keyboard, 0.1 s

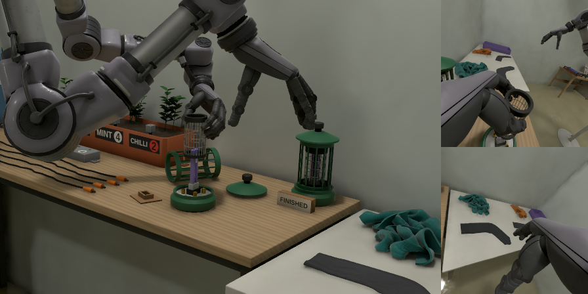R 88 222 1034, 0 100 0, 99 0 12, 96, tips 15 -12 123, 26 105 124, 5 106 125, -16 106 122, -40 102 103. L -48 356 1556, -41 61 -67, -85 1 53, 47, tips 15 -16 124, 23 -77 125, 5 -79 126, -13 -76 122, -33 -73 110. Base. Camera 1362, 1 25 97, 100 -4 0

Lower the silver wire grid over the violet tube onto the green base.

L> f16 x15
